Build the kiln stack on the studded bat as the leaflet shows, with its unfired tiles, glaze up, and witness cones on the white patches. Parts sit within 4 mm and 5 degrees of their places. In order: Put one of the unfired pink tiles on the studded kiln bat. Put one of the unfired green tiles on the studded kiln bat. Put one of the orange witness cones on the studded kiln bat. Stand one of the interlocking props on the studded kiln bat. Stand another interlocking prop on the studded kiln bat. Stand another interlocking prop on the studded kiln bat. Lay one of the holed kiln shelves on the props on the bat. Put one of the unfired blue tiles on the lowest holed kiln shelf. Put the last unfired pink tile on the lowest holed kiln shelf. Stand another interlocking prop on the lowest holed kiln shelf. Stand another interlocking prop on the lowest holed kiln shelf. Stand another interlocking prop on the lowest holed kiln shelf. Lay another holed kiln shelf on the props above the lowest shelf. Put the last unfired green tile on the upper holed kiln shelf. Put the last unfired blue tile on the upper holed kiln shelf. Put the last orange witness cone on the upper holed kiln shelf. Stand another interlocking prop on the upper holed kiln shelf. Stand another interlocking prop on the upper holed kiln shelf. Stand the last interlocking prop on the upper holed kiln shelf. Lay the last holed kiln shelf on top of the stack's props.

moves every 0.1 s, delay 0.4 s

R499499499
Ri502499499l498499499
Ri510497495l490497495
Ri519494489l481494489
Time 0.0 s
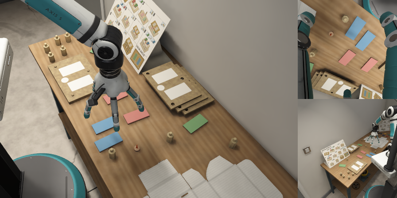C551 R480684392500600500482500598158t500410647i585472647m553573647r447573647l415472647e398561396

Ri518494489l482494489
Ri516495489l484495489
Ri512496491l488496491
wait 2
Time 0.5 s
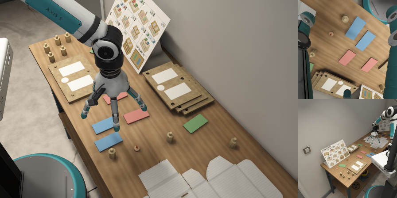C551 R480684392500600500482500598158t500410647i601467638m553573647r447573647l399467638e398561396

R498500500
R498503504t500504500m498497500r502497500
R498506510500499500500t500507500m496494500r504494500
R497510517500497500500t500510500m494492500r506492500
R496513522500496500500t500510500m494492500r506492500
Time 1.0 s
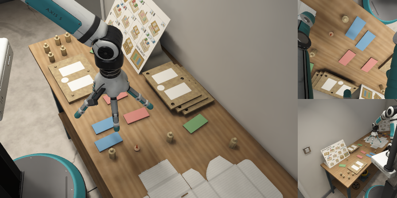C551 R480684392500600500482500598158t500410647i613463629m553573647r447573647l387463629e398561396

R495517527500496500500t500509500m494492500r506492500
R494520530501495499500t500507500m494491500r506491500
R494521532501494499500t500505500m494491500r506491500
R495520532500493500500t500505500m494491500r506491500
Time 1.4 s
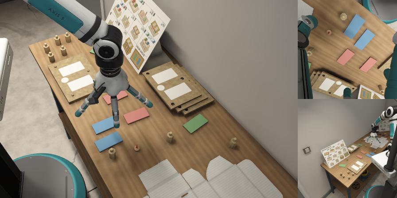C551 R480687397500600500479500598146t500419647i613463629m548565647r452565647l387463629e400561398

R495521532500493500500t500506500m493491500r507491500
R495521532501493500500t500507500m493491500r507491500
R494521532501493500500t500508500m493491500r507491500
R495521531501493500500t500508500m493491500r507491500
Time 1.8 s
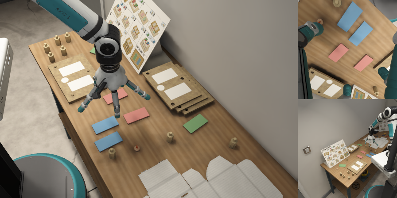C551 R478696411500600500472500596123t500428647i613463629m540555647r460555647l387463629e405564403

R495521531500493500500t500508500m493491500r507491500
R495522531500493499500t500508500m494492500r506492500
R495522531501493499500t500509500m497496500r503496500
R495522530501494500500t500510500m498497500r502497500
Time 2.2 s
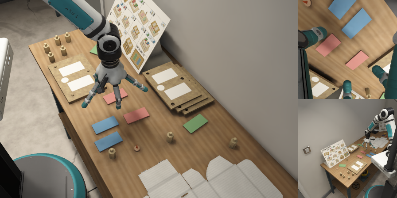C551 R476705425500600500462500592099t500437647i613463629m532545647r468545647l387463629e410567409

R495523529501494500500t500510500
R495524527501495500500t500504499m497495499r503495499
R496522522501496500500t500513496i497501502m492489496r508489496l503501502
R497519516500497500500t500503500i500501500m500500499r500500499l500501500
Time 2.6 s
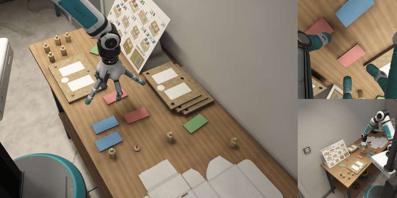C551 R474715438500600500452500588079t500447647i613463629m526537647r474537647l387463629e416573417

R498514510500498499500i501500499m502503501r498503501l499500499
R498510505501498499500
R499505501
hold
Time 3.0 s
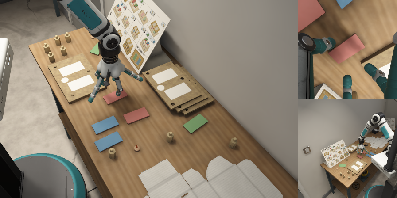C551 R472725449500600500446500584060t500459645i611464631m522530645r478530645l389464631e421579425

hold
hold
hold
hold
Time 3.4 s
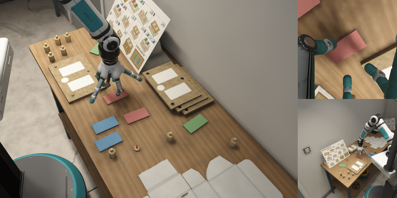C551 R472729452500600500444500583069t500457647i613464629m525534647r475534647l387464629e422581426

R499498498
hold
R499498498
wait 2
R500513502500501500500
R502527505
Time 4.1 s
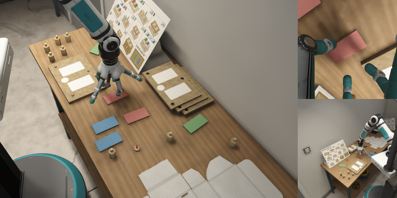C551 R472729451500600500445500583069t500457647i613464629m525534647r475534647l387464629e422581426

R503533506499501501500
R503530504t500502500m499498500r501498500
R501522501t500506500m497495500r503495500
R499513499t500509500m495493500r505493500
R499505499t500511500m493491500r507491500
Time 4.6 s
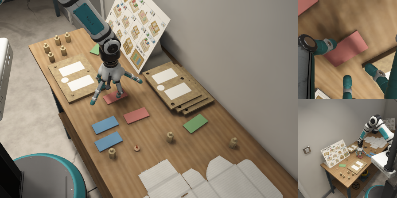C551 R473736453500600500445500584069t500457647i613464629m525534647r475534647l387464629e427588429

Rt500501500m498499500r501498500
Rt500503498i498500502m498498499r501498499l502500502
Rt500507496i494502505m497495497r503496497l506502505
R498502498t500509496m495494497r504494497
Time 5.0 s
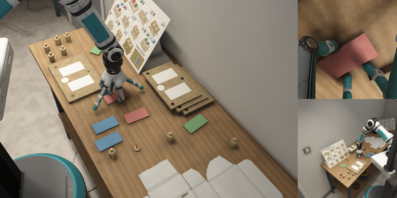C551 R474744454500600500446500584059t500463647i613464629m522530647r477531647l387464629e430592431

R497494499i494502505l506502505
R494484502t500509497i494502505m495493498r504494498l506502505
R483474511i494502505m497492498l506502505
R469471519i494502504l506502504
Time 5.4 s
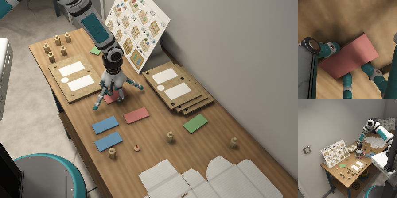C551 R474744454499600500446500584053t500466646i610464632m521528646r479528646l390464632e430592431

R457475528i494502504r503494498l506502504
R451481532t500510497i493502504l507502504
R449485534i493502504l507502504
R449488534501500500500i494502504l506502504
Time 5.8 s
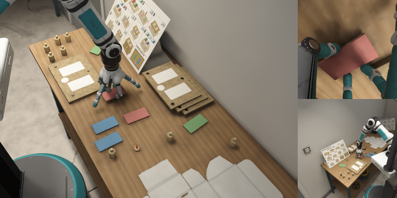C551 R469737457500600500446500584052t500466646i603467638m519528646r480528645l397467638e423585432

R449490534i494502503r502493498l506502503
R448492534
R450495534i498500501m498492497l502500501
R454500531i498500500l502500501
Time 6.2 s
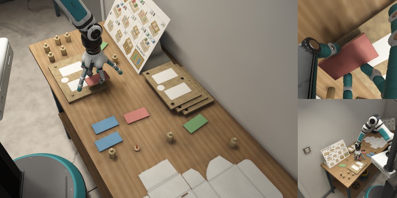C551 R448730471500600499446501584052t500466646i595469642m519528646r481528645l405469642e409578439

R466506522
R479510513
R491507506
hold
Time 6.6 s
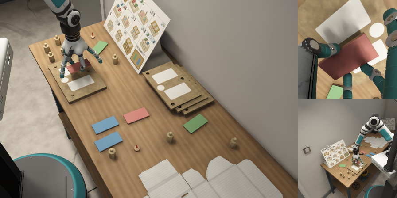C551 R427727486501600500446501584052t500466646i591470645m520527646r480528645l409470645e397576446

R500499499
Rm498492497r501493498
R499501499
R500512500
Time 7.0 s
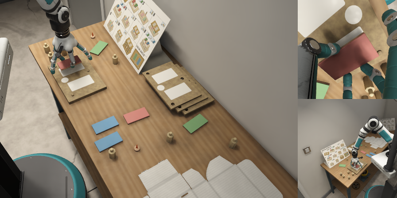C551 R419731491500600500446500584051t500466646i589471645m520527646r481528645l411471645e395578450

R502523500500501500500t500508497m499494498r501495499
R502522499t500503499m500498500r500498500
R501514499t500499500m500501500r500501500
R500506499
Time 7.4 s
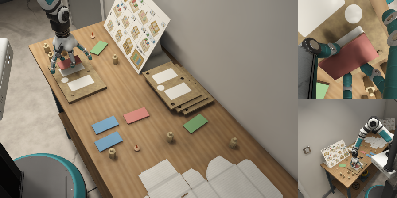C551 R419731491500600500446500584051t500466646i589471645m520527646r480527645l411471645e396579451

Rt500499500m501501500r499501500
hold
Rt500496500i503499499m503502500r497502500l497499499
Rt500493500i510497495m505505500r495505500l490497495
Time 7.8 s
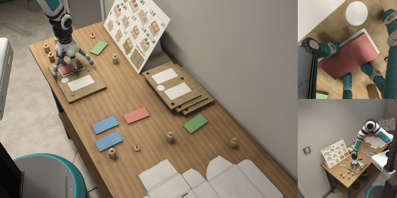C551 R420740492500600500447500585054t500465646i589471645m520528646r480529646l411471645e399584455

Rt500492501i513496493m506506501r494507501l484495490
Rt500492501i513496492m505507501r495507501l485496490
Rt500494501i512496492m504506501r496506501l488496491
Ri510497492l492497493
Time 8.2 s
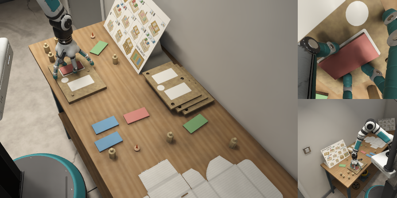C551 R420740492500600500447500585059t500462646i592470643m522530646r478530645l407469644e399584455

R499499498t500499500i509497493m501501501r500501501l494498494
R499494498t500503499i505499496m498498500r502498500l497499497
R499487499t500509498i498501502m495494499r504494499l499500499
R499479499t500512497i494502505m494491498r506491498l502501502
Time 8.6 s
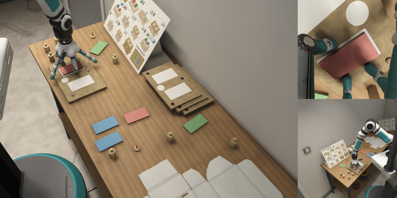C551 R420740492500600500447500585072t500456646i607465634m526535646r474536646l391464633e399584455

R499477498t500498501i498501502m501501500r500500501l501501501
R500485499t500495502i504499496m502503501l494498494
Rr497504501l494498494
Rl493498494
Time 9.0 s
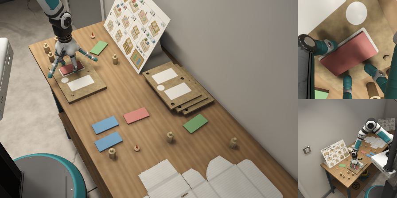C551 R420735492500600500447500585060t500463645i609465633m522531646r477532646l393465634e397581452

Rt500499500l494498494
Rt500498500i501500500m501501500l499500499
Rt500490503i495501505m506508503r495508503l505501504
Rt500473504i486504511m516521504r485521504l512504509
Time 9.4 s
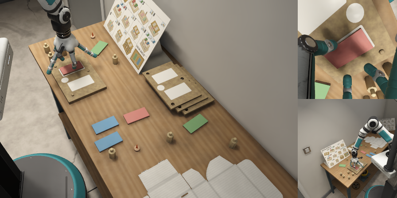C551 R420731492500600500447500585067t500459647i612464630m524533646r475534647l391465633e396578450

Rt500462502i479507515m521529502r479528502l518506511
Rt500466498i481506512m520528498r480527498
Rt500479496i484505508m513519496r486519496l507502503
Rt500489497i491503504m509512497r491512497l500500499
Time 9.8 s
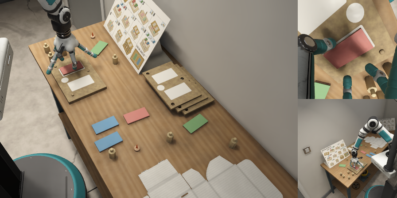C551 R420731492500600500447500585088t500447650i608465633m530542650r470542650l397466638e396578450

Rm505506498
Rt500497499r498503499
Rt500498499
R501494502500499500500t500506500i496501501m498498500r502498500l502501498
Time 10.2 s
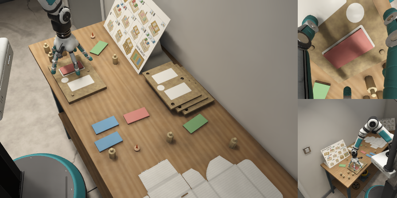C551 R420731492500600500447500585157t500412647i587472646m550570648r449570648l415472649e396578450

R505484508500496500500t500510500i493502500m496495500r504495500l505502498
R512478520500491500500t500512500i491503500m494493500r505493500l509503498
R523480536500485499500t500510500i490503500m494492500r506492500l507502498
R532487549500480500500t500507500i490503500m494492500r506492500l507502499
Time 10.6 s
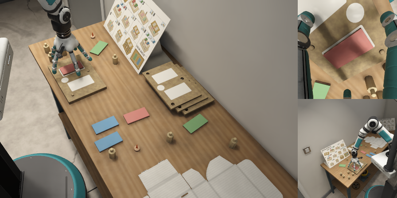C551 R420731492500600500446500584158t500411647i585472647m552572647r448572647l415473649e396578450

R536495555500478500500t500505500i490503500m494491500r506492500l508502500
R536501556501477500500t500504500i490504500m494491500r506492500l509503500
R534506554501478500500t500505500i496501500m498497500r502497500l509503500
R529510546501483499500t500506500i496501500m498497500r502497500l503501500
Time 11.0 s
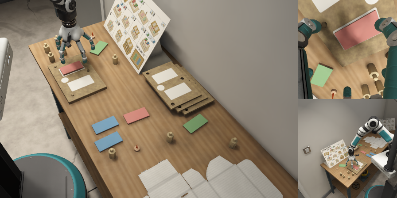C551 R429723506500600500430500572137t500425647i573476647m545562647r455562647l426476647e397580452

R519514531501489499500t500505500i497501500r502497500l503501500
R510513516501494499500t500498500i494502500m496495500r503496500l504501500
Rt500497500i500501500m500500499r500501500l500500499
R500500500t500501500i500500499m500500499r500500499l501500500
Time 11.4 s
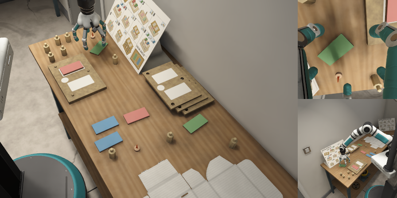C551 R444726529500600499412500547122t500431647i565479647m540556647r459556647l436479647e404596463

R499499499501500500500i497501500m498498500r502497500l503501500
Rt500508500i490503500m494491500r506491500l510503500
R499499499t500501500i501500500m500499500r500499500l500500499
R499504499m502503500r498502500l497499500
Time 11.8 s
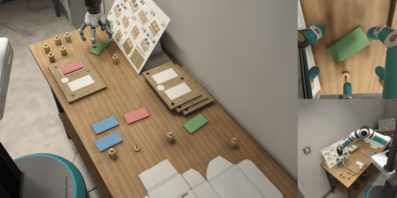C551 R447729534500600500409500542119t500431647i562480647m539553646r461554647l437479647e406602465

R498516499t500498500i506498500
R498526498
R498529499
R498525499t500504500i497501500m498497500r502498500l503501500
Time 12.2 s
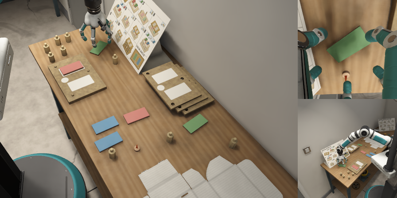C551 R447730534500600500409500542111t500435647i560481647m537551647r463551647l440480646e406603465

R498517499t500508500i493502500m496494500r504495500l506502500
R499509498t500511500i490503500m494491500r506492500l509503500
Rt500509500i489503500m493491500r507491500l511504500
Rt500506500i501500500m493490500r507491500l511504500
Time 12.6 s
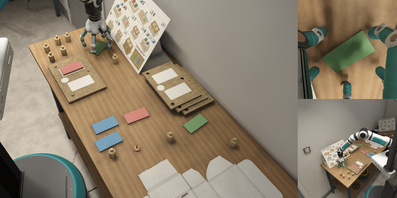C551 R446742534500600500409500542114t500435647i562480647m538553647r462553647l438480647e408610468

Rt500506500i502499500m493490500r507490500l499500500
Rt500508500m493490500r507490500
Rt500510500m493490500r507490500
Rt500511500m493490500r507490500
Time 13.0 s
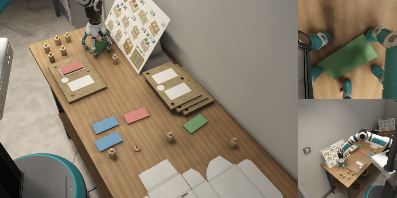C551 R446744534500600500409500542092t500446647i558482647m531543647r468544647l445483647e408612469

Rt500512500m493491500r507490500
Rt500513499m493491500r507490500
Rt500512499m497496500r504494500
Rt500506500m497496500r504495500
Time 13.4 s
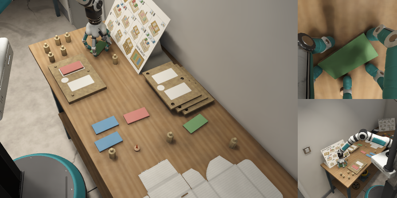C551 R446744534500600501409500542069t500455647i560481646m524532647r475534647l444482647e408612469

Rt500505498i493502500m496495497r504494497l506502499
Rt500509496i486505499m491488494r509488494l514504498
Rt500514494i479507498m488483491r512483491l521506497
Rt500514494m490484492r510484492l519506497
